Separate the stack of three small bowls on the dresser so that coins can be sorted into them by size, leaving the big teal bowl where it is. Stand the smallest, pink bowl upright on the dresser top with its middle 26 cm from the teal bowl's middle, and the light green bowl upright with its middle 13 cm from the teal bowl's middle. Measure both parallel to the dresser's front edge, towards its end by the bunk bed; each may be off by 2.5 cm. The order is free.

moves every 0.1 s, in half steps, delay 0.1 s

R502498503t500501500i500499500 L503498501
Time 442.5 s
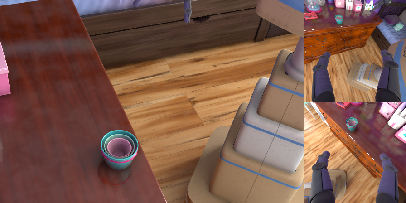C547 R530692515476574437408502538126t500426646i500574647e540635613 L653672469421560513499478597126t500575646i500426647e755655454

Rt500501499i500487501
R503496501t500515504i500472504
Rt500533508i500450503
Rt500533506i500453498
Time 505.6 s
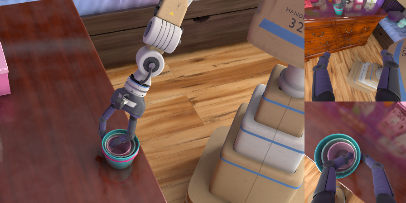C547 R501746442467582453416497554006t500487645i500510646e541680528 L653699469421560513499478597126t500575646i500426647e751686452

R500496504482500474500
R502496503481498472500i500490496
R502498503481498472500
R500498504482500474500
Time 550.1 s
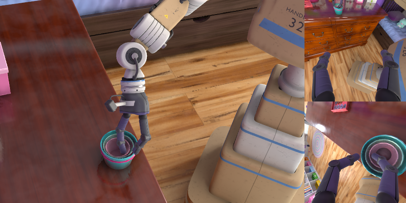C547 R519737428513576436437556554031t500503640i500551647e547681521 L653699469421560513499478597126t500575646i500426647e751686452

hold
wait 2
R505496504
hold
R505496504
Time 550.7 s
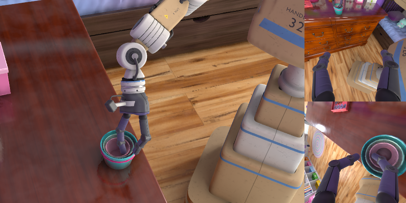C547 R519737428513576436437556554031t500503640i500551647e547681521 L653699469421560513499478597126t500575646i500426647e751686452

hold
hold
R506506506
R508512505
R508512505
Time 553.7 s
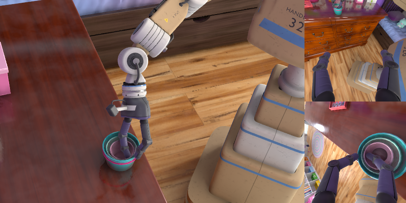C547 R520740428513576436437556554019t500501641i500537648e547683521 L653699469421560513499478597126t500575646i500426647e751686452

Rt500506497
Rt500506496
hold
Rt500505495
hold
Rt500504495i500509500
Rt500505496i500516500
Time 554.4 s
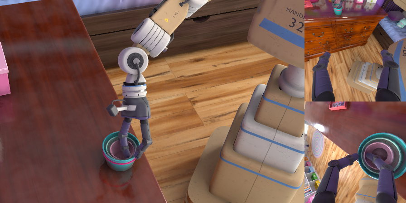C547 R520740428513576436437556554020t500502640i500538648e547683521 L653699469421560513499478597126t500575646i500426647e751686452

Ri500516500
Rt500504499i500516498
Rt500503500i500507499
Rt500502501i500501500
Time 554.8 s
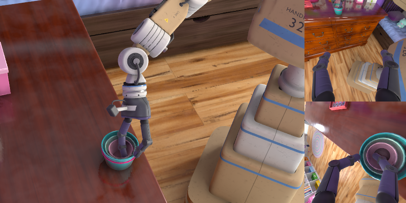C547 R520740428513576436437556554035t500505638i500556647e547683521 L653699469421560513499478597126t500575646i500426647e751686452

Rt500499502i500495501
Rt500496503
Rt500493503i500497500
Rt500493503
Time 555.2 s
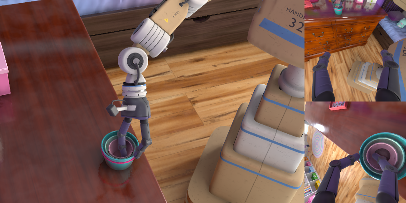C547 R519740428513576436437556554034t500502642i500552648e547683521 L653699469421560513499478597126t500575646i500426647e751686452

Rt500499499
Rt500503498
Ri500501499
hold
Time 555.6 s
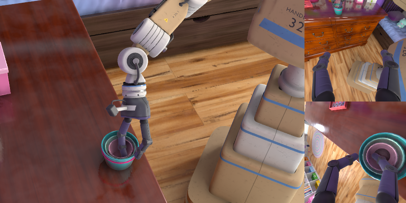C547 R520740428513576436437556554034t500501641i500552647e547683521 L653699469421560513499478597126t500575646i500426647e751686452

R504488507t500501499
R503480505499502498500
R500484500496510493500
R496490493494516490500
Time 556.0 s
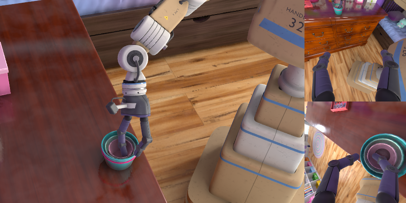C547 R519738427512575435440558555034t500502640i500553647e547682521 L653699469421560513499478597126t500575646i500426647e751686452

R494494490492520486500
R495494491490520487500
R496494498493512492500
Ri500499500
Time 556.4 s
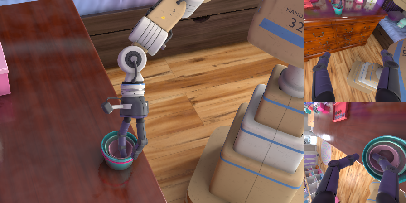C547 R517737425510570429452566559034t500502640i500553646e546684522 L653699469421560513499478597126t500575646i500426647e751686452

R505498504
Ri500498501
Ri500497501
Rt500502499
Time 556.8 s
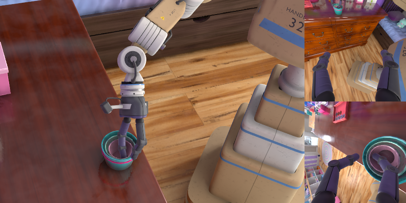C547 R517737425510570429452566558034t500502640i500553647e546684522 L653699469421560513499478597126t500575646i500426647e751686452

Ri500497500
hold
hold
Ri500499499
Ri500500499
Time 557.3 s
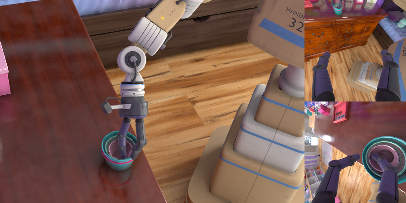C547 R517737425510570429452566558031t500504639i500552647e546684522 L653699469421560513499478597126t500575646i500426647e751686452

Ri500501499
Ri500501500
Ri500501501
Ri500500502
Ri500499502
Ri500498502
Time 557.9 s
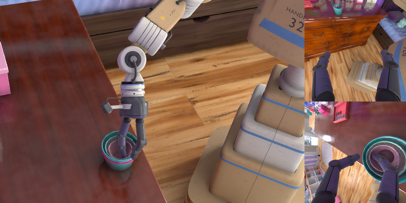C547 R517737425510570429452566558033t500504639i500554647e546684522 L653699469421560513499478597126t500575646i500426647e751686452

Ri500497501
Ri500496499
Rt500503498i500499498
Ri500502498
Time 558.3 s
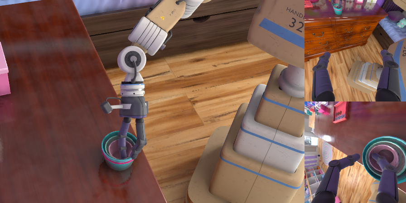C547 R517737425510570429452566558031t500504639i500552647e546684522 L653699469421560513499478597126t500575646i500426647e751686452

Ri500503498
hold
Ri500500499
Ri500499501
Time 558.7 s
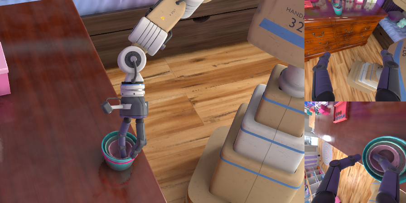C547 R517737424510570429452566558030t500507637i500554645e546684522 L653699469421560513499478597126t500575646i500426647e751686452

Rt500501498
hold
Rt500501499
hold
Rt500501499i500498501
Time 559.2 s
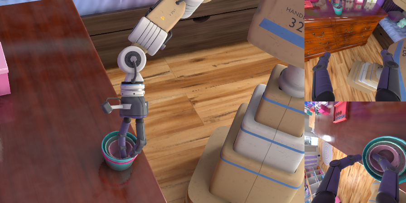C547 R517737425510570429452566558028t500508636i500553646e546684522 L653699469421560513499478597126t500575646i500426647e751686452

Rt500499500i500499501
Rt500498500
R505498504501500502500i500499500
R508500505503500505500t500500499
R508504505504500507500i500498499
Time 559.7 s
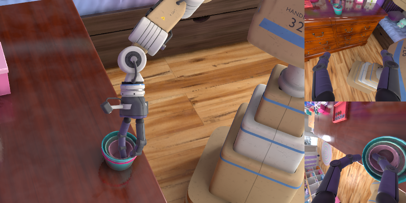C547 R518737425509571430451564559029t500507635i500552647e546683522 L653699469421560513499478597126t500575646i500426647e751686452

R508504505503500505500t500499500i500499499
R505502504
R505500504t500499500i500501500
Ri500502501
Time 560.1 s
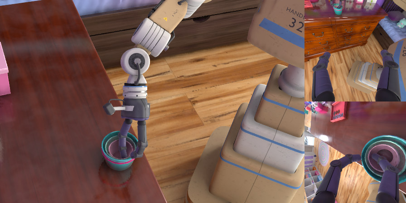C547 R518739424507572431450562560029t500506635i500552646e546683521 L653699469421560513499478597126t500575646i500426647e751686452

Ri500502501
Rt500501499
R503498505t500504497i500500501
R501502506t500503499i500498501
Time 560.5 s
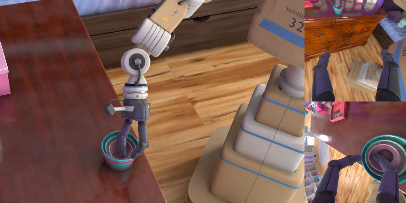C547 R518739425507572431450562560030t500508633i500554647e546683521 L653699469421560513499478597126t500575646i500426647e751686452

R502506508t500501501i500497501
R502508508t500499502i500496500
R503508505t500501499i500496500
R503508505t500497501i500497499
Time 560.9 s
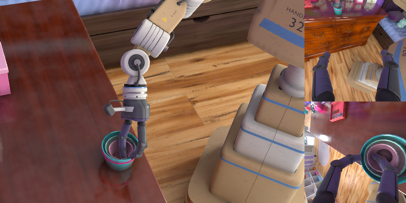C547 R518740425507572431450562560028t500507635i500551647e546684522 L653699469421560513499478597126t500575646i500426647e751686452

Rt500496501i500499499
Ri500500498
Rt500496501i500502499
Rt500498500i500505500
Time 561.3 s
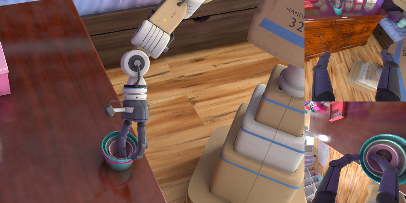C547 R518740425507573432449562560030t500504636i500550646e546684522 L653699469421560513499478597126t500575646i500426647e751686452

Rt500503498
Rt500504500i500493502
Rt500504500i500487501
Rt500504499i500488500
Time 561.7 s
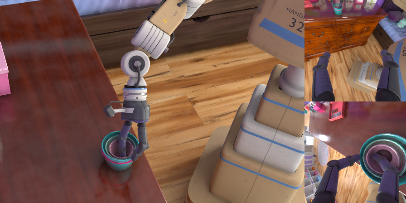C547 R518741425507573432450562560030t500505637i500551647e546684522 L653699469421560513499478597126t500575646i500426647e751686452

Rt500504500
hold
Rt500504499
hold
hold
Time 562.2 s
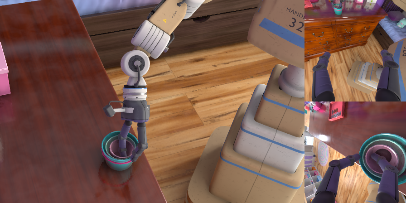C547 R518741425507573432450562561029t500505639i500550646e546684522 L653699469421560513499478597126t500575646i500426647e751686452

Ri500492500
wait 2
Ri500503500
Ri500504501
Ri500504501
Ri500501501
Rt500503499i500496500
